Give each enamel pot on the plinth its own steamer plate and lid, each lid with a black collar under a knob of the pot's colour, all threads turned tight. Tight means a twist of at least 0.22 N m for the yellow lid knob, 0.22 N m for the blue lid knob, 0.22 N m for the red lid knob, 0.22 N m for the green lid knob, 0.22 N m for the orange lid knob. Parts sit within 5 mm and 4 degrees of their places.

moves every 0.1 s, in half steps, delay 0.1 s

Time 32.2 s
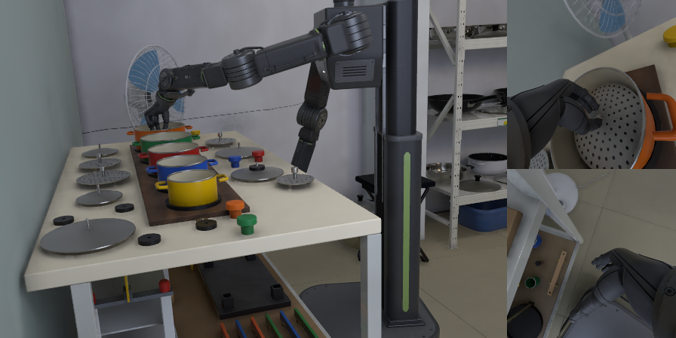C513 R515683725473563427490573567080t513490603i518589604m503590605r489590602l476588586e553569731 L420565668500600500579500438018t512477604i520447605m505445605r491464547l482465543e492515602

L556422509t500501500i500498500r500501503
L587438518t500502500i500498500m500498500l500500502e499474449
Re497500497 L611462522501502498500r500500502l500500501e503484450
L626488527l500500501
L631504527501504498500
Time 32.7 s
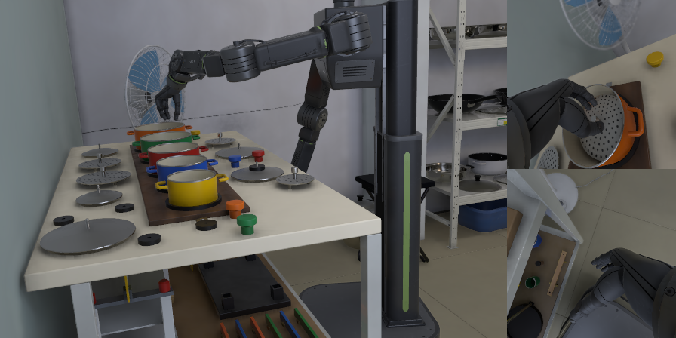C513 R515683725473563427490573567080t513490603i518589604m503590605r489590602l476588586e553569731 L431553671499600500579501438031t512482604i520439605m505439605r491466552l482467548e491509593

L632516527r500500502l500500501
L628524528
L618530526l501500501e506524496
L603534521501502498500e506524502
L575536516
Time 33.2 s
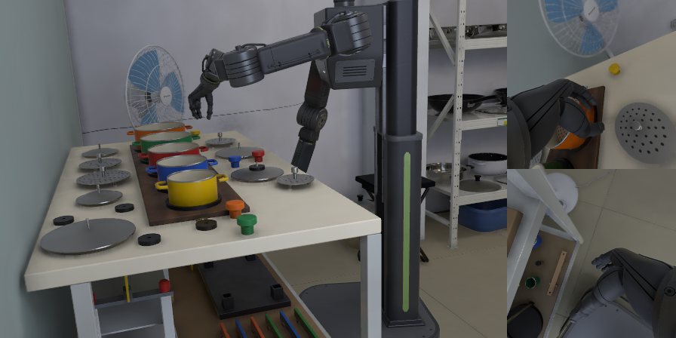C513 R515683725473563427490573567080t513490603i518589604m503590605r489590602l476588586e553569730 L457555677499600501578501437032t512483604i520439605m505439605r491466555l482467549e493513588

L550538509
L526530505
L513520500
hold
hold
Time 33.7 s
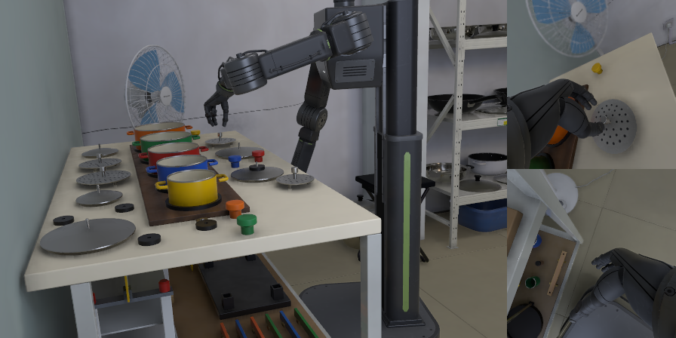C513 R515683725473563427490573567080t513490603i518589604m503590605r489590602l476588586e553569730 L468562679500600501577500437032t512483604i520439605m505439605r491466555l482467550e494518588

hold
hold
L501512498497500501500
L499524497
L499532497
L501532498
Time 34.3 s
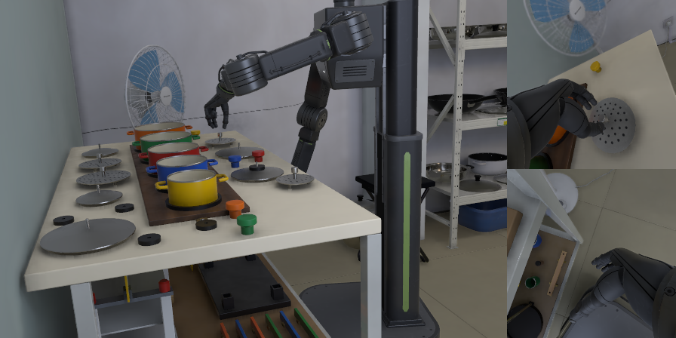C513 R515683725473563427490573567080t513490603i518589604m503590605r489590602l476588586e553569730 L467565679500600500577500436032t512483604i520439605m505439605r491466555l482467550e495519589

L501526498
L503518499t500498500i500501500m500502500
L503512499t500496500i500504500m500504500
Lt500496500
Lt500496500m500504500
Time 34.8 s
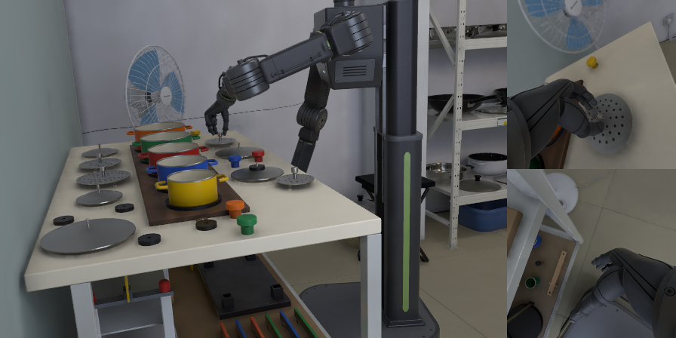C513 R515683725473563427490573567080t513490603i518589604m503590605r489590602l476588586e553569730 L467570679500600500577500436027t512481604i520441605m505441605r491466555l482467550e495522589

Lt500497500i500503500m500504500
Lt500497500i500503500m500504500
Lt500497500i500503500m501504500
Lt500497500i500503500m501504500
Lt500496500i500503500m500504500
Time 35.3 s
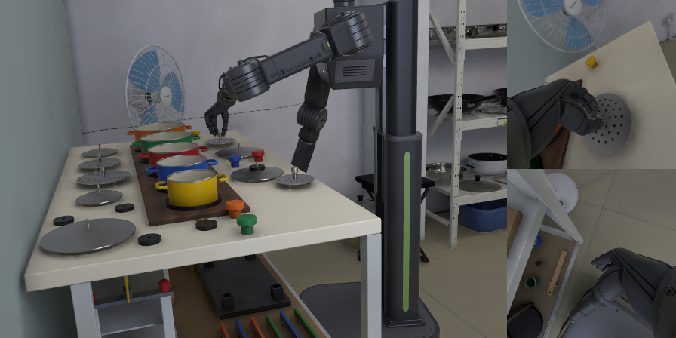C513 R515683725473563427490573567080t513490603i518589604m503590605r489590602l476588586e553569730 L467570679500600500577500436018t513477604i520445605m505446605r491466555l482467550e495522589

Li500503500m500504500
Lt500496500i500503500m500503500
Lt500501500i500504500m500499500
Lm500499500
L502488494t500495499i500500499m500503499
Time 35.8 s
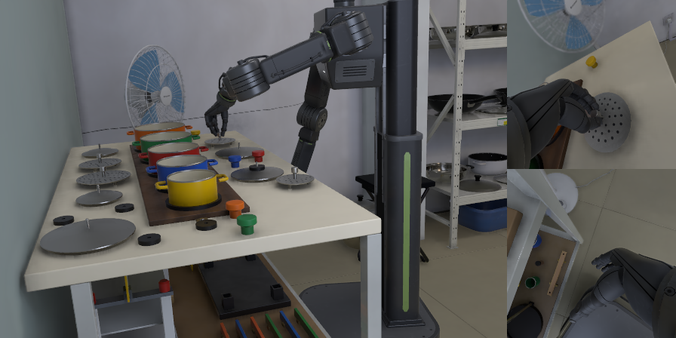C513 R515683725473563427490573567080t513490603i518589604m503590605r489590602l476588586e553569730 L467570679500600500577500436012t513475605i520450605m506449605r491466555l482467550e495522589

L501468485500498500500t501488497i499502499m500506498r500500498l500500498
L497448461502496501500t501491497i499501499m500505498
L495436428503492499500t500492497i499503499m499505498r500500497e505460436
L492430402500490500500t500491497i499505498m499506497l501500498
L492430385500488500500t500490497m499507497r500500498
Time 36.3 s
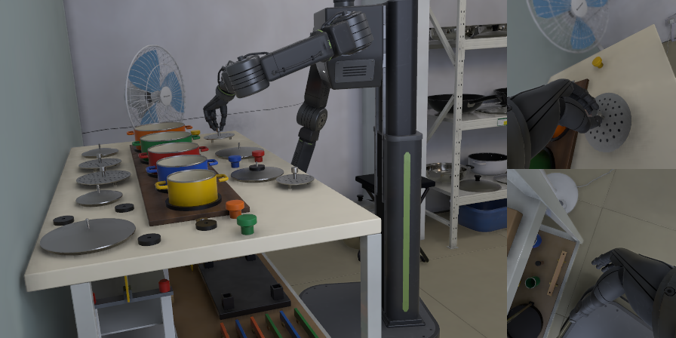C513 R515683725473563427490573567080t513490603i518589604m503590605r489590602l476588586e553569730 L466564674500600500579500438009t513472604i519450605m506450605r491466553l482467548e496518584

L490430378500488500500t500488496i499505498r500500498l501500498
L489432373500488500500m500507497r500500498l500500498
L490440371498488499500t500487496r500500498
L489452367498488499500r500500498l500500498e560460400
L488464364499488497500r500499498l500499498
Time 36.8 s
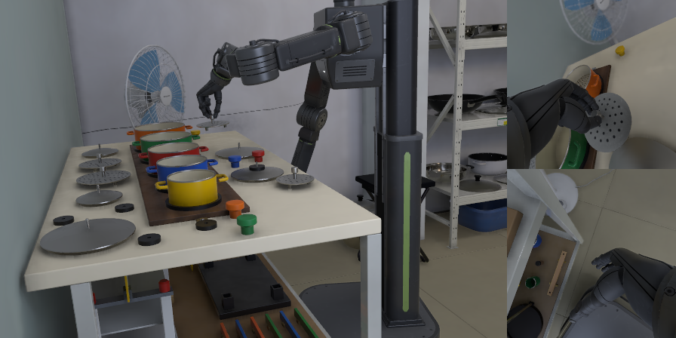C513 R515683725473563427490573567080t513490603i518589604m503590605r489590602l476588586e553569730 L464550649499600501583501445008t513472604i519451604m505451605r492466550l482467545e503510562

L487478362501488498500
L488488360500488500500
L488494360500486500500
L489496361498486499500t500488496r500499499l500499499
L489498361498488499500
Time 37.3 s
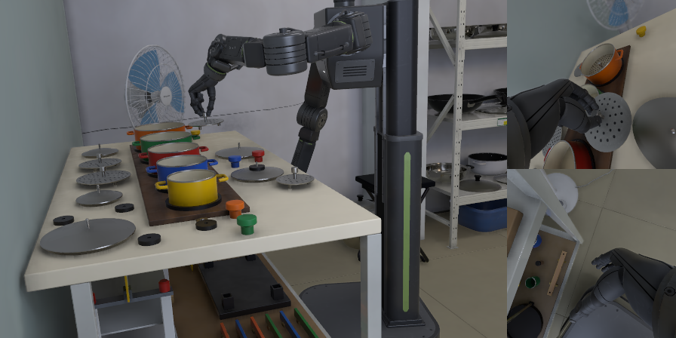C513 R515683725473563427490573568080t513490603i518589604m503590605r489590602l476588586e553569730 L461545621500600501588501452008t513472604i519450604m505451605r492465548l482466543e519505543

L489498361498488499500
L488498360500488500500
L488496360500488500500
L489498361500488500500
L489498361498488499500
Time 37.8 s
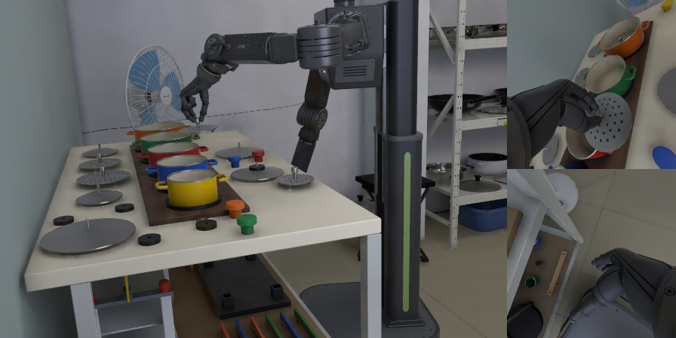C513 R515683725473563427490573568080t513490603i518589604m503590605r489590602l476588586e553569730 L458545588500600501592500461008t513472604i519450604m505451605r492465547l482465543e540501532

L489498363497488501500
L489496363497486501500
L489498363499486502500
L489498367500488500500
L490500378500490500500
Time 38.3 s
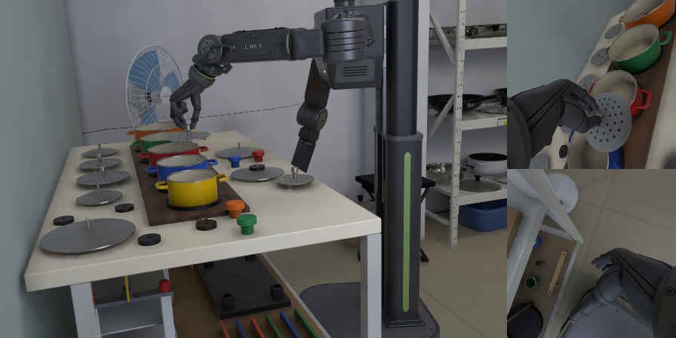C513 R515683725473563427490573568080t513490603i518589604m503590605r489590602l476588586e553569730 L456545562500600501595500469008t513472604i519450604m505451605r492465547l482465543e548500529

L492508402498492499500
L495518430497494501500
L497520461497496501500t499488496i500505499r500499499
L500516481
L501510496t498493498i500502500m500506498
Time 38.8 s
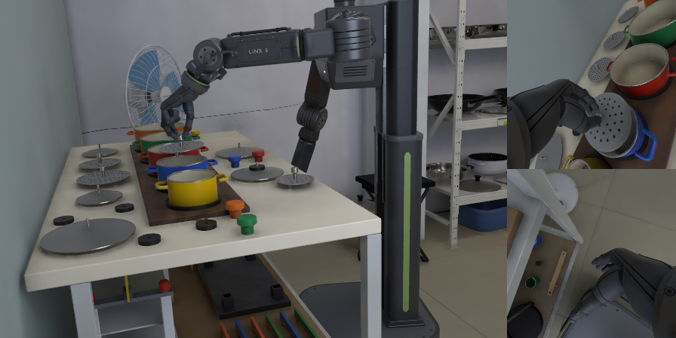C513 R515683725473564427490573568080t513490603i518589604m503590605r489590602l476588586e553569730 L454547542500600501597500474008t513472604i519450604m505451605r492464547l482465543e550500529

Lm500506497
hold
Lt500492498m499506497
hold
hold
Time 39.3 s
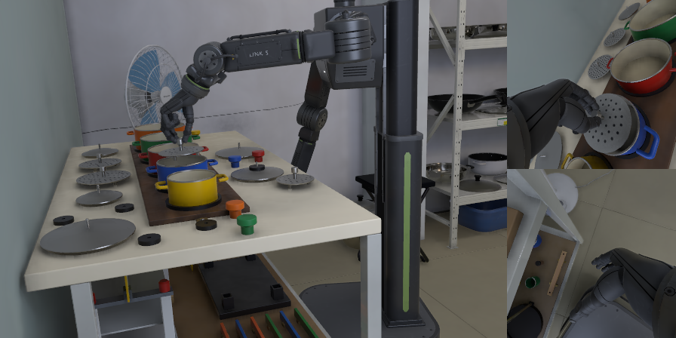C513 R515683725473564427490573568080t513490603i518589604m503590605r489590602l476588586e553569730 L454549542500600500597500474009t512472604i520451605m505451605r492464547l482465542e550500529

hold
hold
L503496503
L502496505
hold
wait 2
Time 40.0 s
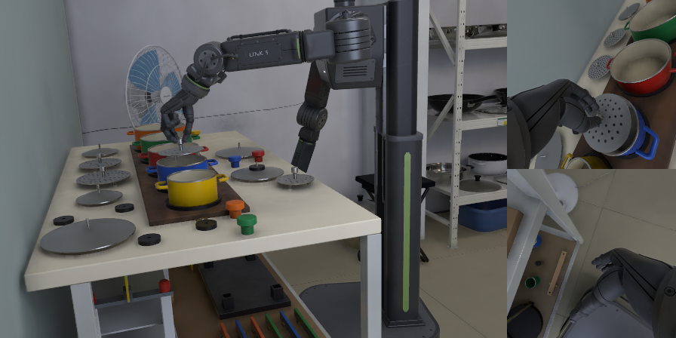C513 R515683725473564427490573568080t513490603i518589604m503590605r489590602l476588586e553569730 L454549542500600500597500474009t512472604i520451605m505451605r492464547l482465542e550500529

hold
L501506503
L499518502
L499530502e493500502
Re500500500 L501536503
L501542503
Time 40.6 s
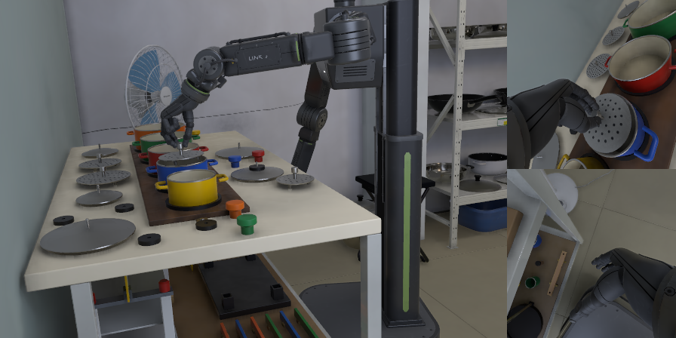C513 R515683725473564428490573568080t513490603i518589604m503590605r489590602l476588586e552569730 L453553542500600500597500474009t512472604i520451605m505451605r492464547l482465542e549500529

L503548503
L503550503
L501546503
L502538501
L502528501
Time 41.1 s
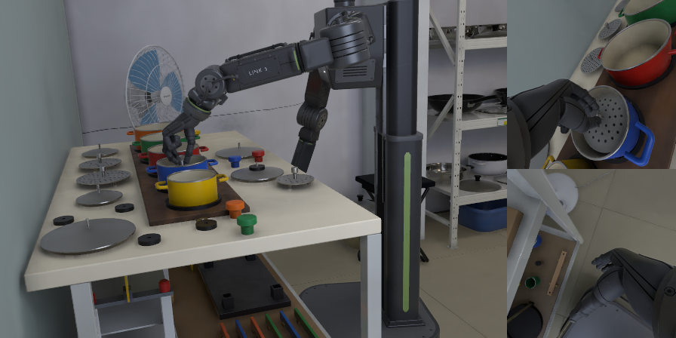C513 R515683725473564427490573568080t513490603i518589604m503590605r489590602l476588586e553569730 L453562542500600500597500474009t512472604i520451605m505451605r492464547l482465542e548502529

L504518501
L501508503t501492497
hold
L501500503
hold
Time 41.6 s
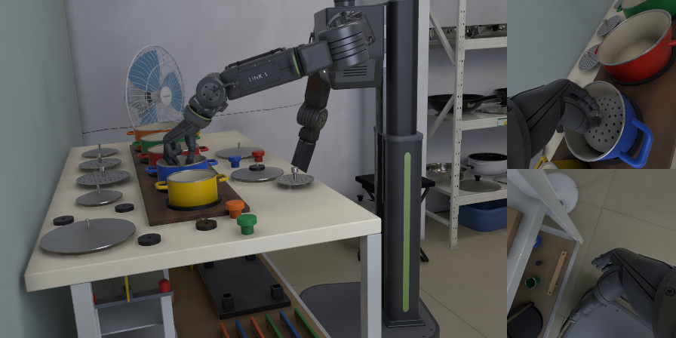C513 R515683725473564427490573568080t513490603i518589604m503590605r489590602l476588586e553569730 L453566542500600500597500474009t512472604i520451605m505451605r492464547l482465542e547503529

hold
L502500501500496500500t500496499m500503499
L502500501500494500500t499500500i500501500m500500501
Lt500501500i500499500m500499500
L504498501t500501500i500498500m500498500
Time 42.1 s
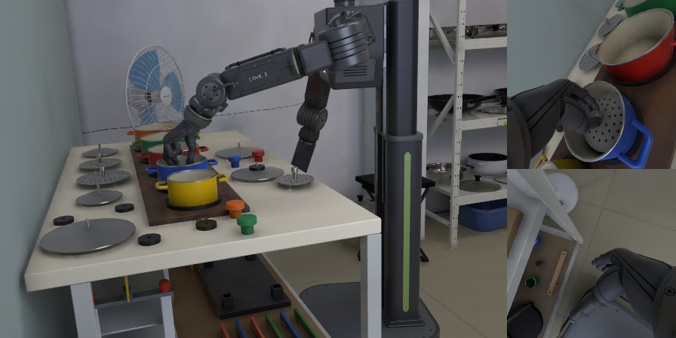C513 R515683725473563427490573568080t513490603i518589604m503590605r489590602l476588586e553569730 L453566542500600500597500477011t512474604i520450605m505450605r492464547l482465542e547503529

L502496501t500502500i500497500m500497499
L502490501t500503500i500496500m500497500
L502472501t500507500i500492500m500491500r500501503l500501503
L504452495i500492500
L511440468500498500500t501505500r500502506l500502505
